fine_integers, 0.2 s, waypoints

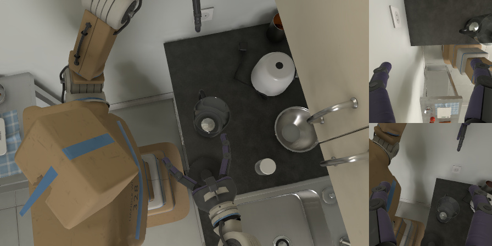R 288 12 567, -15 90 -40, 98 18 2, 126, tips 0 -74 146, 0 74 147. L 375 451 473, 0 0 -100, 0 -100 0, 126, tips 0 75 146, 0 -74 147. Camera 248 -67 1252, 4 21 -98, 98 -20 -1
28797,1235,56691,-13399,-16280,-8991,12610,0,-7436,14613,0,7360,14675,37547,45055,47316,31411,1,-19,12610,0,7455,14602,0,-7407,14654

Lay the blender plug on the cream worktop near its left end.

28835,1227,56675,-13399,-16280,-8991,12610,0,-7436,14613,0,7360,14675,37496,45076,47304,31411,1,-19,12610,0,7355,14602,0,-7307,14654
